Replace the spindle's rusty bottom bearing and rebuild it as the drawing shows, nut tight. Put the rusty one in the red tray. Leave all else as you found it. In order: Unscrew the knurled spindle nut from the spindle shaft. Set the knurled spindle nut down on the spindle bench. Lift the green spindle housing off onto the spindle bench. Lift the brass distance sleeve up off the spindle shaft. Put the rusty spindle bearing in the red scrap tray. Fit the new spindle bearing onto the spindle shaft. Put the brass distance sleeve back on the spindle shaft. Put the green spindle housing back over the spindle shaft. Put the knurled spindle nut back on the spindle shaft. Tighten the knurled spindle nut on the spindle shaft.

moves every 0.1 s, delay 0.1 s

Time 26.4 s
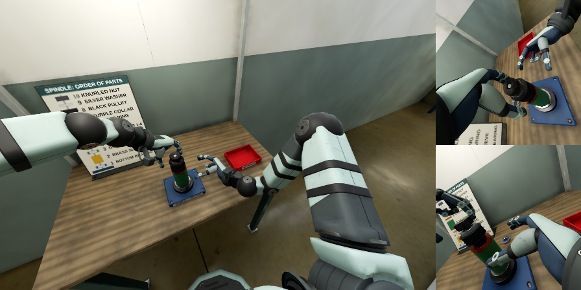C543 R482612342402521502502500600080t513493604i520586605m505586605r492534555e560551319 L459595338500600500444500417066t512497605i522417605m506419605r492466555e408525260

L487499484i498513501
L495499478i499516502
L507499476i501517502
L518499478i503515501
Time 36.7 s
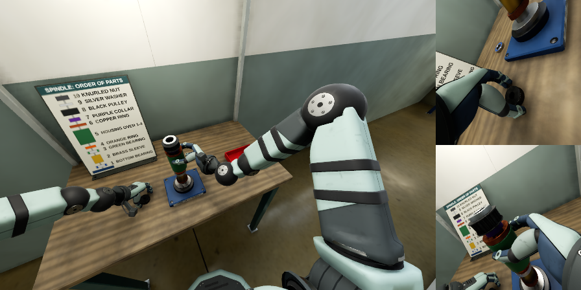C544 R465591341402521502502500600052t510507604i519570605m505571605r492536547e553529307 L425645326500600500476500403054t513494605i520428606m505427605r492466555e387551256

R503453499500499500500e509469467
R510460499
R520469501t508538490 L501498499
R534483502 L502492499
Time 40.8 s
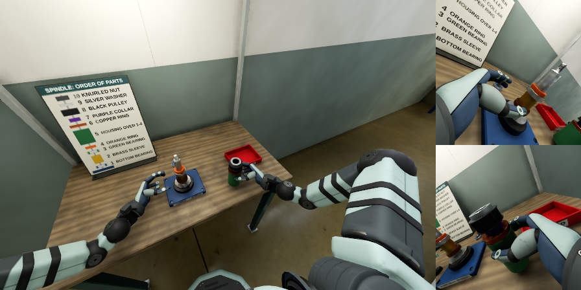C543 R521627346402521502502500600052t512506605i519570605m505571605r492536547e600567304 L450622333587503550550500413057t513497605i520426606m505426605r492466555e381586252

R502506498501500503500 L522500513t500499500m500501500e513508521
R502506498501500503500 L518500510t500493500i499503500m500504500r500500499
R501505498 L514500507t500499500i499500500m500501500r500500501
R501503498501500502500 L511499505t500497500i500502500m500502500r499500500
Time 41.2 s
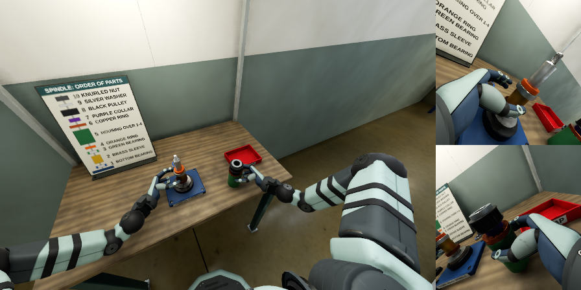C544 R522631346402518502502499600052t512506605i519570605m505571605r492536547e599571305 L459623339587503550550500413052t513493605i520429606m505429605r492466555e386589259

R500501498 L506499502t500502500i500498500m500498500r500500501
R500500498
hold
R500501498t503530494i499485498m500486497 Lt500500499i500501500m500502500
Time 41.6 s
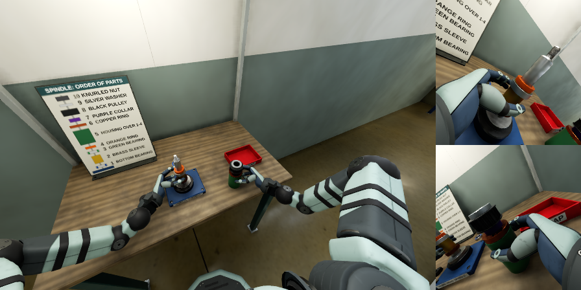C543 R522632346401516502502498600052t514506605i519571605m505570605r492536547e599574306 L462623341587503550550500413051t513492605i520428606m505429605r492466556e388590263

Rt501510500i500495500m500495500 Lt500497500i500504500m500505500
Rt499500500i500501500m499500500 Lt500496500
Rt500499500m500501500 Lt500495500i500504500m500505500
Lt500496500i500505500m500505500
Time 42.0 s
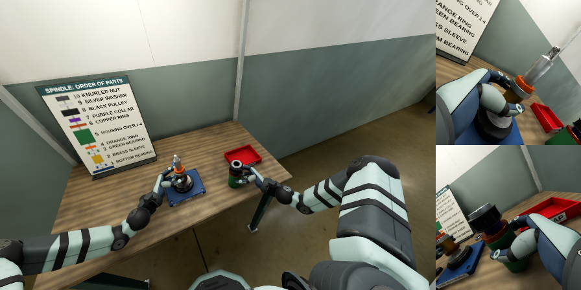C543 R522632346401516502502498600055t514505605i519572605m505572605r492536547e599574306 L462623341587503550550500413045t513490605i520432606m505433605r492466556e388590263

Rt500499500i499500500m500501500 Lt500496500i500505500m500505500
Rt500498500i499502500m500502500 Lt500496500i500505500m500505500
Rt499494499i500507500m500506500r500499502 Lt500496500i500506500m500505500
Rt499493500i501511500m500509500r500499504 Lt500501500i500506500m500505500
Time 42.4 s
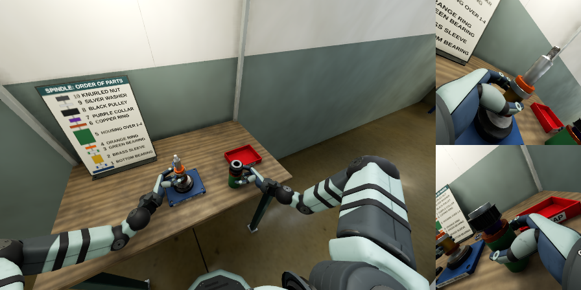C543 R522632346401516502502499600059t514503605i519574605m505574605r492536547e599574306 L462623341587503550550500413036t513486605i520437606m505439605r492466556e388590263

Rt499492500i501511500m500510500r500499504 Li500506500m500503500
Rm500508500r500499505 Lt500496499i500502499m500502499
Ri500501500m500503500r500499504 Lt501488498i500503499m500503498r500500498
Ri500498500r500499504 L500499498t501481496i499506498m500506497
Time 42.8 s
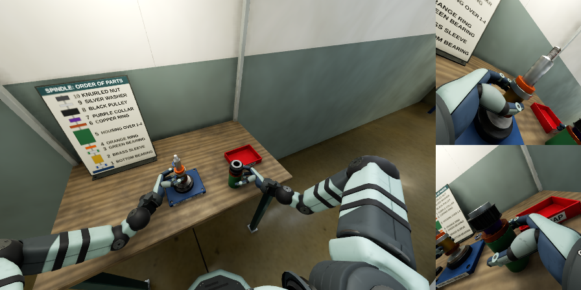C543 R522632346401516502502499600079t513494604i520587605m505585606r492534552e599574306 L462623341587503550550500413033t513487605i520441605m505441605r492466556e388590263

Ri500498500m500499500 Lt501481496i499508498m500508497r500500497
Li499509498
Lr500500498
Lr500500498
Lr500500498
hold
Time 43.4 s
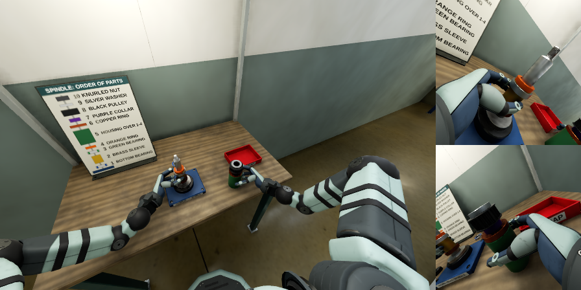C543 R522632346401516502502499600078t513494604i520584605m505585606r492533555e599574306 L462623341587503550550500413031t513485604i520441605m505441605r492466551e388590263

R501498499 L499498499r500500498
R507495499 L499493499
R515492498 L500485499
R526488498 L500477499t502482496m500508498r500499498
R532484498 L500472499
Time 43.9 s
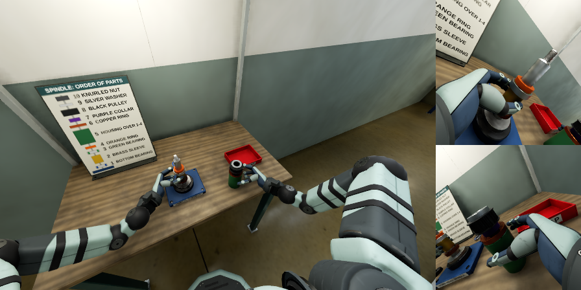C543 R526631346401516502502499600078t513494604i520584605m505584606r492533555e601572303 L462620341587503550550500413031t512485604i520442605m505441605r492466549e387588262

R530479498500500499500 L499467499
R521474498500499498500 L499463499
R506464498500499497500e498461491 L499461499t503482496r500499499
R493454499500499495500 L499459499
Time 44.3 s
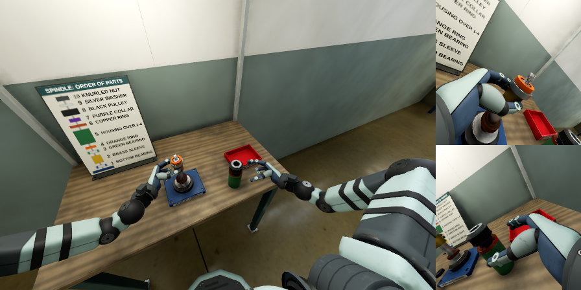C543 R538622346402517502502499600078t513494604i520584605m505584606r492533555e609563294 L462607341587503550550500413031t512485604i520442605m505441605r492465548e384579260

R487448499501499494500 L499459499
R486448498501499494500 L498460498
R484451497500499494500 L495463497
R483456497500499493500e465450486 L489470495
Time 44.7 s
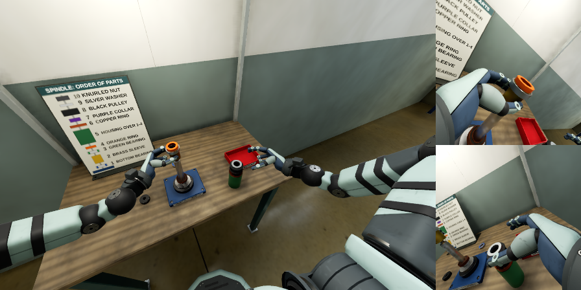C543 R534601346403526501500499600078t513494604i520584605m505584606r492533555e601538290 L462589341587503550550500413031t512485604i520442605m505441605r492464547e382567255

R480467498500499492500e458457492 L476485492
R477477498501499492500e453465496 L462497489
R474488498501499491500e452474500 L456503488500500499500
R473497498500499489500e456480500 L457503488
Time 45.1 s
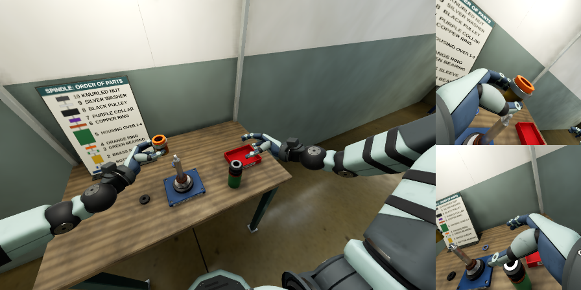C543 R526586345407537500499498600078t513494604i520584605m505584606r492533555e583518285 L451582339587504550550500413031t512485604i520442605m505441605r492464547e378564243

R472506497500498489500e460487503 L460504487
R471515497500498488500e459493506 L463502488
R468524498500499487500 L472502491
R466531498501499486500 L482501495
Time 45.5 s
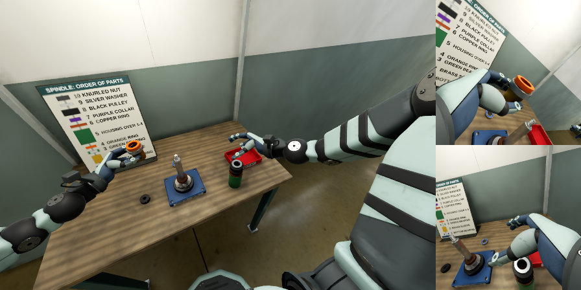C543 R513589345415553498497499600078t513494604i520584605m505584606r492533555e565511286 L433584334587503550550500413031t512485604i520442605m505441605r492464547e375569226

R466536498501498485500 L492499498t504482496
R465538498500498485500
R465537497500499486500e445512504
R465537496501499486500e451514502
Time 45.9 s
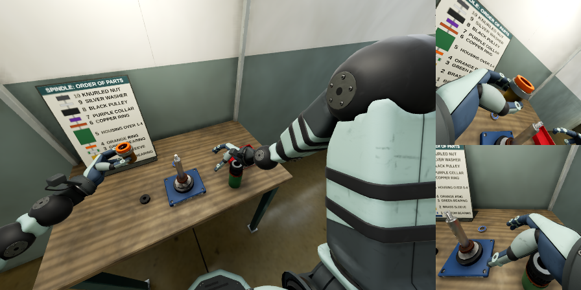C543 R498605345429570496494499600078t513494604i520584605m505584606r492533555e542514291 L428584333587503550550500413031t513485604i520441605m505441605r492464547e375570222

R465533496501499488500e467514504 L502499498
R467526497500499491500e482514508
R474517498500499495500e491511509
R483509498e497508508
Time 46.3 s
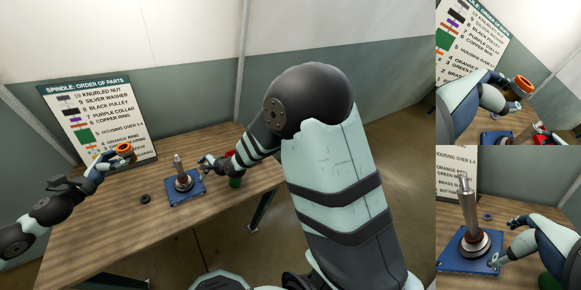C543 R482620344442581495492500600078t513494604i520584605m505584606r492533555e527520293 L429585333587503550550500413031t514485604i520441605m505441605r492464547e375571223

R492503498e499504505 L502498499
Re499502502
hold
hold
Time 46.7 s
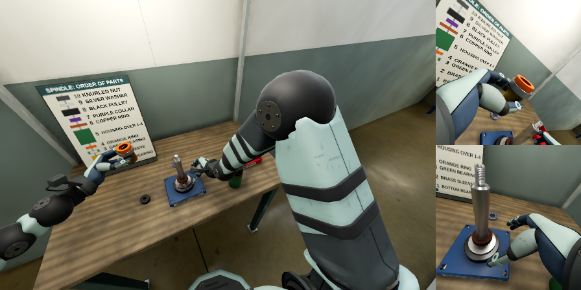C543 R477623343443582495492500600078t513494604i520584605m505584606r492533555e526522295 L429584333587503550550500413031t514485604i520441605m505441605r492464547e375571223

hold
hold
R502500500 Lt501482497
R503500500 L503498500
hold
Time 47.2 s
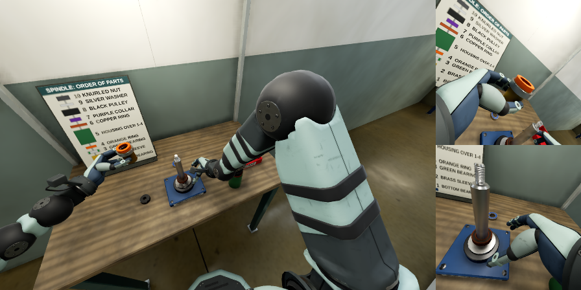C543 R477623344443582495492500600078t513494604i520584605m505584606r492533555e526522295 L429584333587503550550500413031t513485604i520441605m505441605r492464547e375571223

hold
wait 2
Ri499501500m500496500
Rt500499500i497502500m499479495
Rt500497499i495504499m499460479
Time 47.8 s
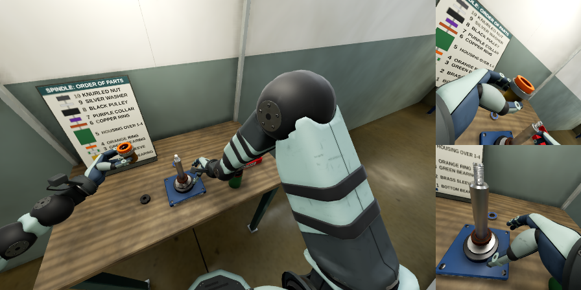C543 R477623344443582495492500600078t513494604i520585605m505584606r492533555e527522295 L429584333587503550550500413031t512485605i520441605m505441605r492464547e375570223

Rt500496499i494503499m500459466 Lt504482496
Ri496502499m501474463
hold
hold
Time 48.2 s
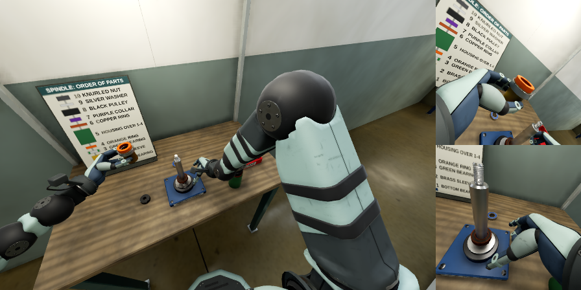C543 R477623344443582495492500600061t513490603i514588604m505539574r492533555e527522295 L429584333587503550550500413031t513485605i520441605m505441605r492464547e375570223

hold
R497502499t500501500i500499500m500500499
R491506500t500504501i500496501
R485510501t500507501i500492501e493512508
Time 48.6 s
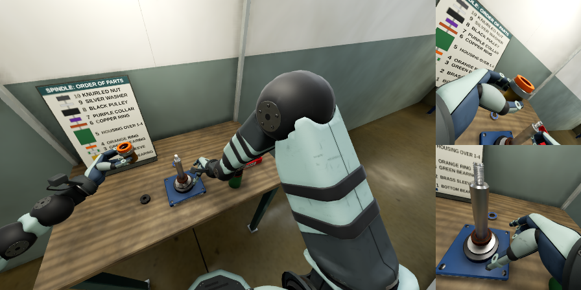C543 R477623344443582495492500600060t513490603i513588604m505536563r492533555e526522295 L429584333587503550550500413031t514485605i520441605m505441605r492464547e375570223

R481512501t500508501i500492501e495514512 L501499499
R482510501i500493500e494513509
R485507500t500505500i500495500e495511508
R488505498t500504500e498509507
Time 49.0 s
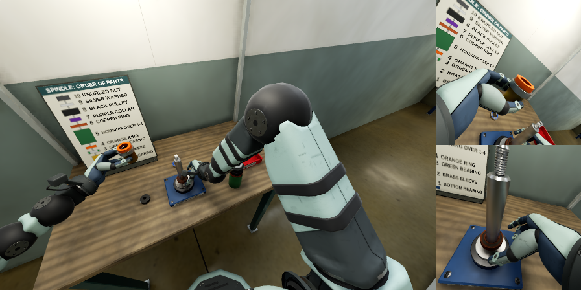C543 R469628344443582495492500600047t513498605i513579605m505537563r492533555e523528299 L429584333587503550550500413031t514485605i520441605m505441605r492464547e375570223

R491503498t500502500i500496500e499508506 Lt501482496
R495501499t500507500i500492500m500500498r500501499e499505504
Rt499500500i500499500m500500499r500501500e499502502
Rt500501500i500502500m500500501
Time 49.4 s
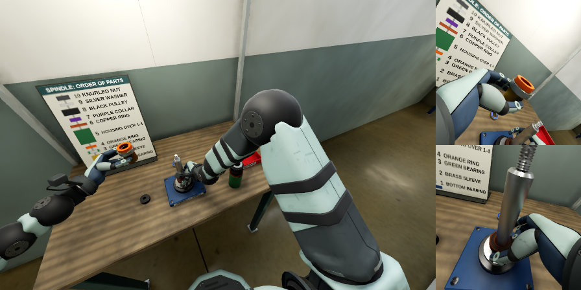C543 R464630344443582495492500600040t513502605i513573605m505537562r492534555e523530301 L429584333587503550550500413030t513485605i520441605m505441605r492464547e375570223

Rt500498500i499498500m500500501r500500501
Ri499495500
hold
Ri500495500
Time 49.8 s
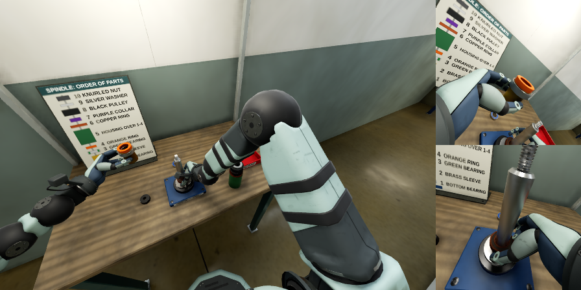C543 R464630344443582495492500600039t513502605i512570605m505537562r492534556e523530301 L429585333587503550550500413030t512484605i520441605m505441605r492464547e375570223

Ri500495500
Ri500495500
Ri500495500
Ri500495500
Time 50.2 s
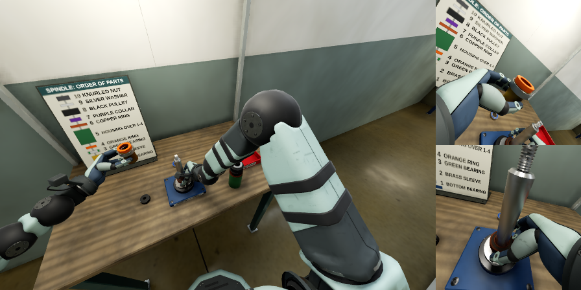C543 R464630344443582495492500600037t513502605i512565605m505537562r492534556e523530301 L429585333587503550550500413030t512484605i520441605m505441605r492464547e375570223

Ri500495500
Ri500495500 Lt504482496m499509497
Ri500495500
Rt500501500i500498500
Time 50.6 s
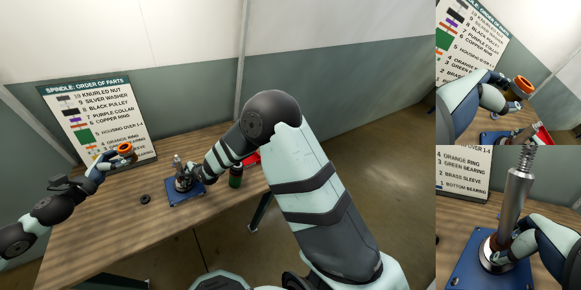C543 R464630344443582495492500600034t513502605i512560606m505537562r492534556e523530301 L429585333587503550550500413030t513485605i520441605m505441605r492464547e375570223

Rt500506500i501494498m500500499r500500499
Rt500511500i501490497m500500497r500500497
Rt501513500i502487497
Rm500500497
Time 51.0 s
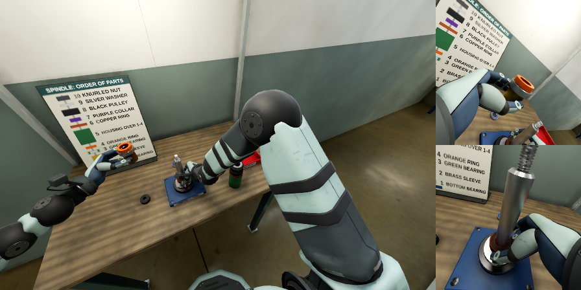C543 R464630344443582495492500600032t513504605i513559605m505537561r492534554e523530301 L429585333587503550550500413030t514485605i519441605m504442605r492464547e375570223

Rt501513500i502487497m500500497r500500498 Lt501482496
Rr500500498
Rm500500497r500500498
hold
Rm500500498r500500498
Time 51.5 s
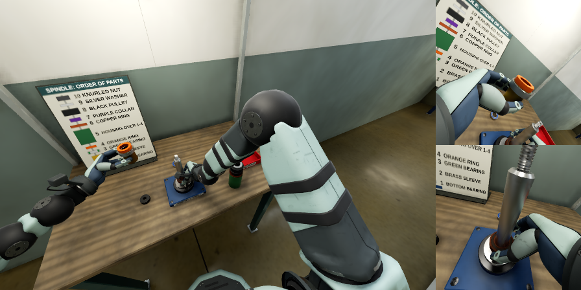C543 R464630344443582495492500600031t513504605i513558605m505537556r492534551e523530301 L429584333587503550550500413030t513485605i519441605m504442605r492464547e375570223

R501496498m500500498
R501489499
R501480499m500501498r500501498
R502472498
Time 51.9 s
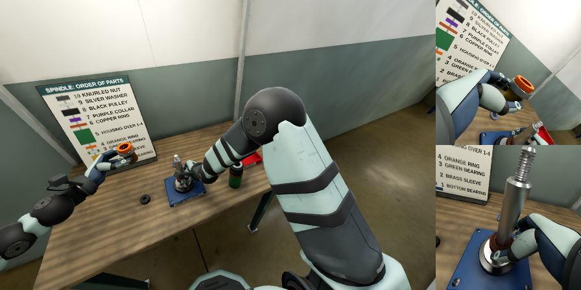C543 R464627344443582495492500600031t513504605i513558605m505537554r492534549e523529300 L429585333587503550550500413030t513485605i519441605m504442605r492464547e375570223

R502464499
R501456499
R501452499500500499500r500501499
R501451499
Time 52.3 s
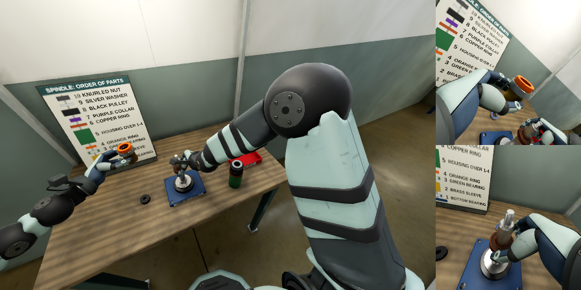C543 R464610344444582495492500600032t513504605i513558605m505538553r492535548e528519293 L429584333587503550550500413030t513485605i519441605m504442605r492464547e375570223

R501451499
R502451500
R512462505
R528479515
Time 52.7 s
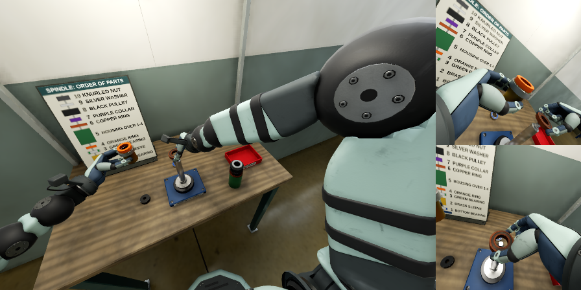C543 R465590344444583495492500600032t513504605i513558605m505538553r492536547e536510283 L429584333587503550550500413030t513485605i519441605m504442605r492464547e375570223

R540496522
R545509524
R545518524
R544523524
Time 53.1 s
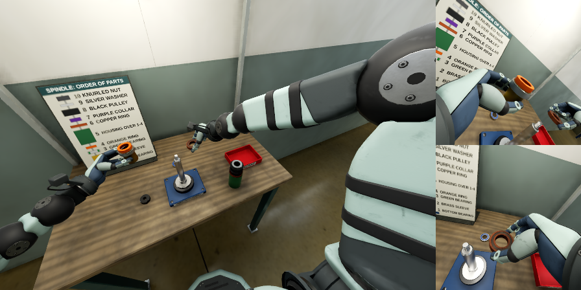C543 R482590354444583495492501600032t513504605i513558605m505538553r492536547e548510285 L429585333587503550550500413030t513485605i519441605m504442605r492464547e375570223

R544525523501500501500
R545526524
R545527524
R544527524
